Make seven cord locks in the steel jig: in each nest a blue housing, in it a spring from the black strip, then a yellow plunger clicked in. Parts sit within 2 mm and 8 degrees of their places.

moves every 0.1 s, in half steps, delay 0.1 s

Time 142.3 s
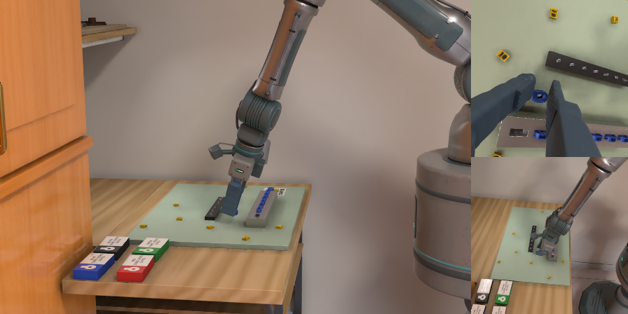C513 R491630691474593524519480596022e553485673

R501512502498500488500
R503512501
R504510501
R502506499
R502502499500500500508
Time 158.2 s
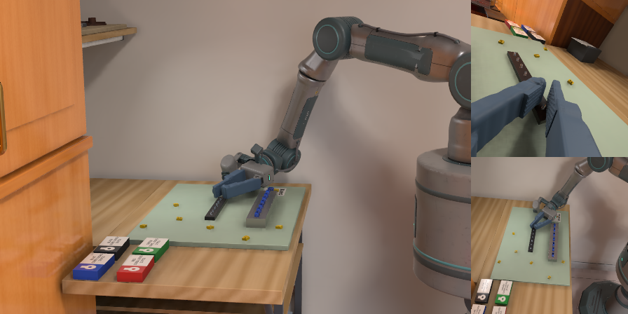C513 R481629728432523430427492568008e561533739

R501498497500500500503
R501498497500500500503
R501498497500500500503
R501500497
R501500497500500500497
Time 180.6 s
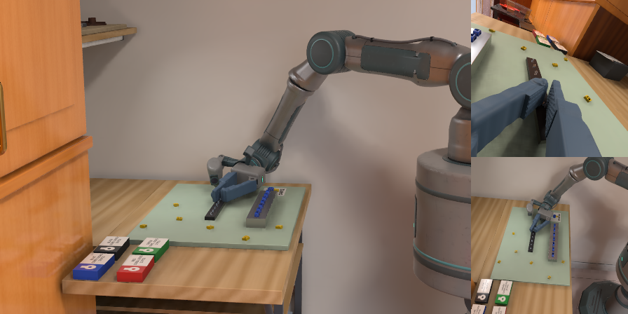C513 R482629721452522415412490547005e557541736

R501500497500500500495
hold
hold
hold
hold
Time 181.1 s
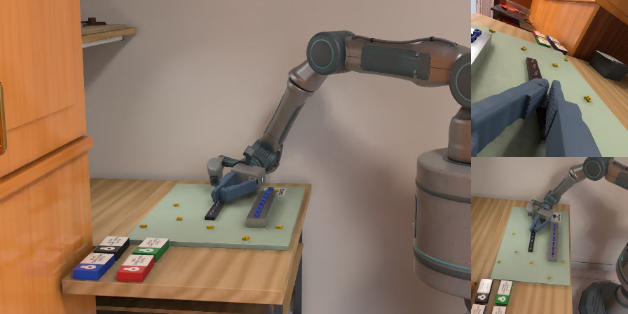C513 R482629721452522415412490547003e557541736

hold
R501498497
R501496497
R501492497
R501488497
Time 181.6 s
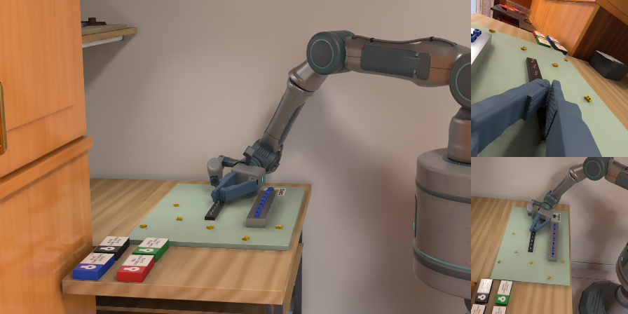C513 R482629721452522415412490547002e557541736

R501484497
R504482499500502500500
R518478502500506500500
R534474507500512500500
R555474510499518498500
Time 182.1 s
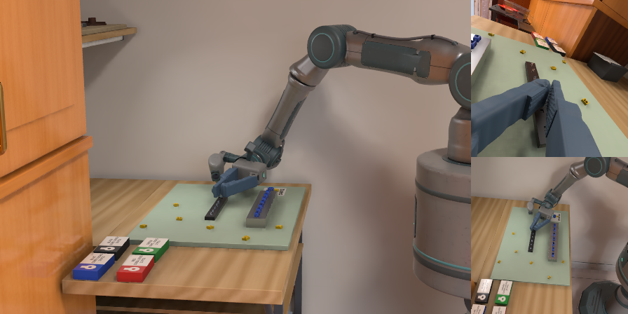C513 R483626722451522416413490548002e558536736

R569478514499522498500
R581482518500526500500
R583488519500528500500
R574496516499524498500
R557502511499518498500
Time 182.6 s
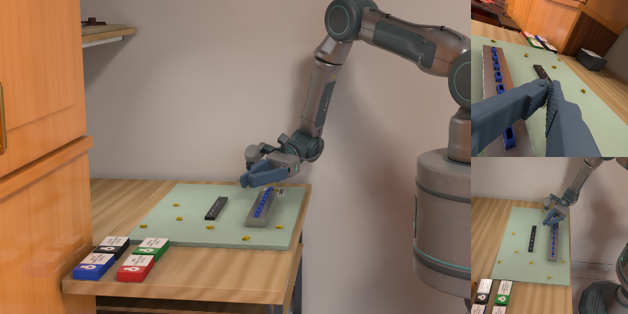C513 R501621726433522429426490567002e570520742

R537506508500510500500
R520506503500506500500
R509504501
R503500497
hold
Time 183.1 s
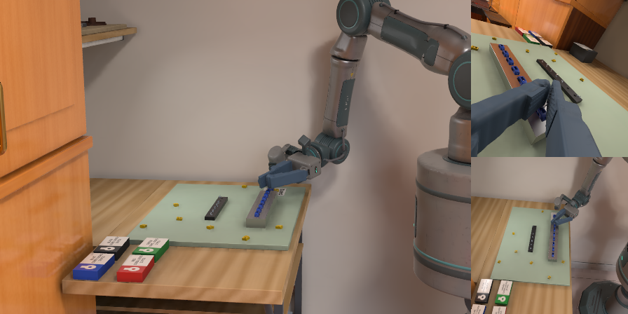C513 R510623729426522436433491574002e576518746

hold
R501500497503500501500
R501502497503500503500
R501504497
hold
R501500497
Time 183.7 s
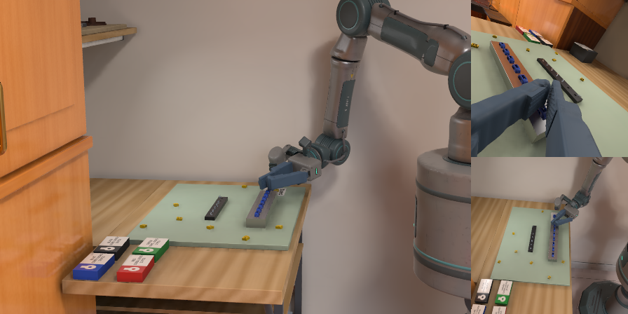C513 R510623729426522437434489574002e576519746

hold
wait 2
R499500498
hold
hold
R501498497
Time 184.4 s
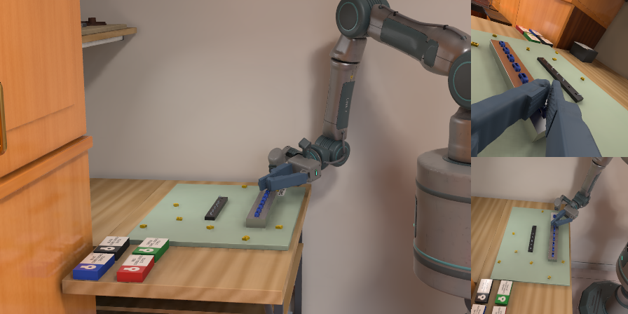C513 R510624729426522436433489574002e576520746

hold
R501498497502500499509
hold
R501498497500500500510
R501498497500500500503
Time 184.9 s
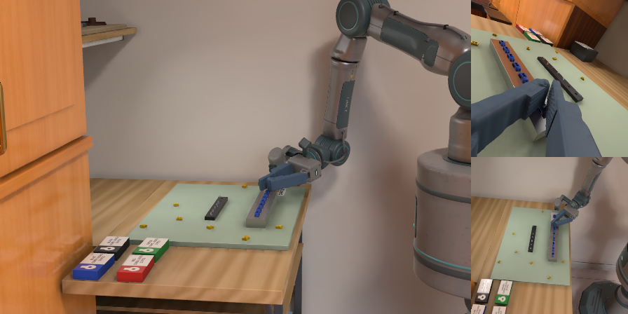C513 R510624729426523437433489574009e576519746

hold
R499494498
R499492498
R501486497
R499482496
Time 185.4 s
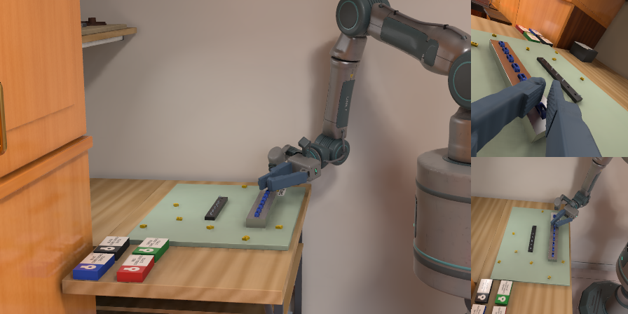C513 R510623729426523437433489574008e576519746

R483480489500494500500
R463484479500488500500
R440492470500480500500
R428498464500474500500
R417508460500472500500
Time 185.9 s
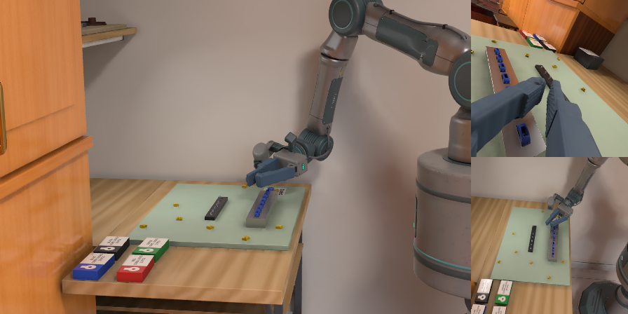C513 R501620724434523429426489566008e571518742

R417516460500472500500
R430520466498476501500
R446520473500484500500
R466516482500490500500
R481510490
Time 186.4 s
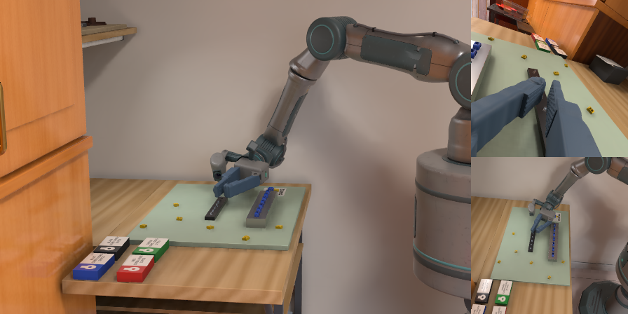C513 R482626716452522415413490547008e556534734

R494506496500498500500
hold
hold
hold
R502504499
R502508499501502502500
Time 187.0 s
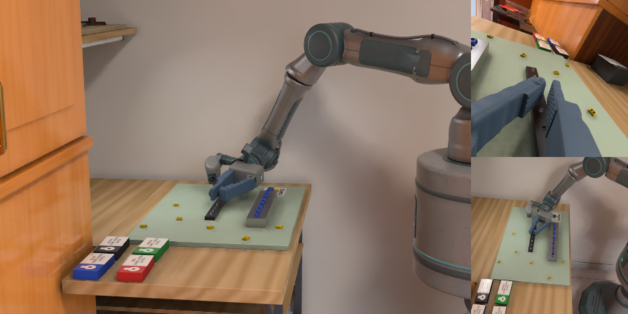C513 R481627715453522415412490547008e555536733

R501508497
R501504497
R503502497
R503500497
hold
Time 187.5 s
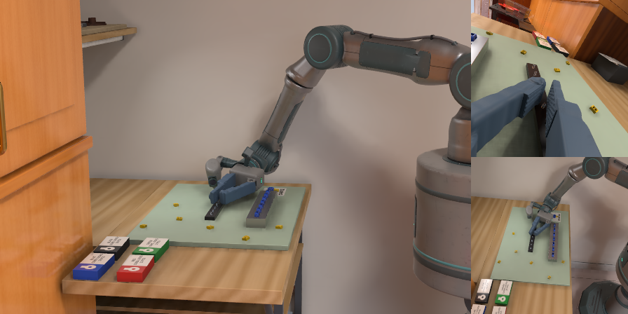C513 R481629715452522415412490547008e555538734

hold
R501498497500500500503
R501498497500500500503
R501498497500500500503
R501500497500500500496
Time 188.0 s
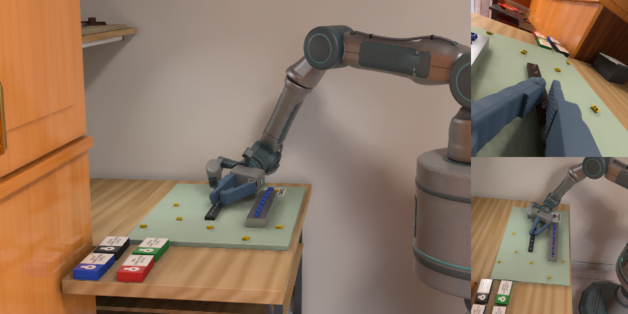C513 R481629715452522415412490547011e555538734

hold
hold
R501500497
hold
hold
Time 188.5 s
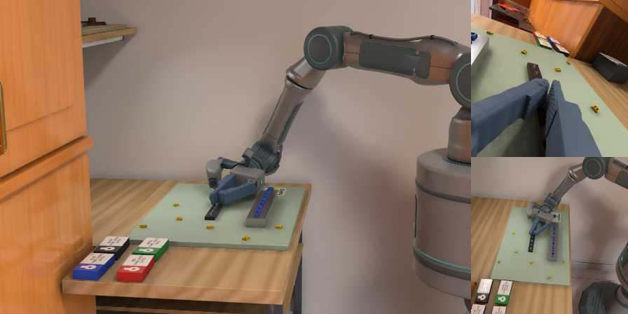C513 R481629715452522415412490547004e555538734

R500498500
R500496500
hold
R501500497
hold
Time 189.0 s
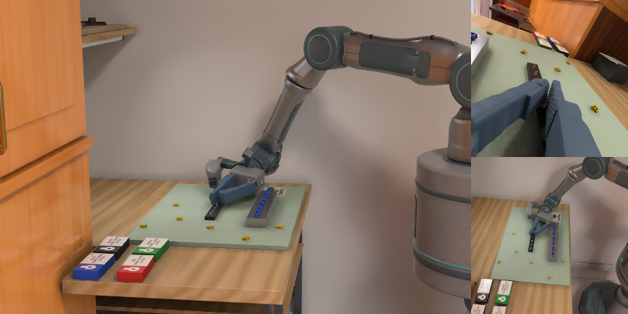C513 R481629715452522415412490547004e555538734

hold
hold
hold
hold
hold
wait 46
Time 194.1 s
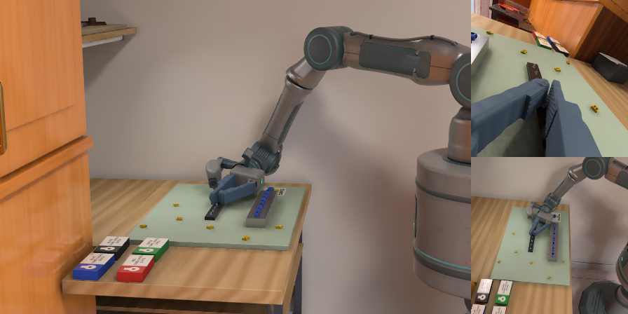C513 R481629715452522415412490547004e555538734

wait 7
R501498497
R501496497
R501492497
R501488497
R501484497
R506482498
R519478500
